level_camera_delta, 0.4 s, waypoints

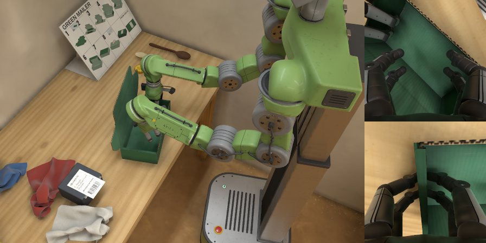R -91 1267 1066, 0 100 0, -17 0 -99, 3, tips 18 -12 143, 18 8 142, -18 8 142, -18 -11 144. L -108 1210 912, 5 92 39, 47 32 -82, 74, tips 18 45 147, 18 -45 147, -18 -45 146, -18 45 147. Base. Camera 2113, 2 79 61, 100 -2 0

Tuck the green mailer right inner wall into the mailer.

R500501500500500500497t500523487i500470480m500470481r500535476 L503480533534446457500t500500500i500500500m500500500r500500500 B500500500
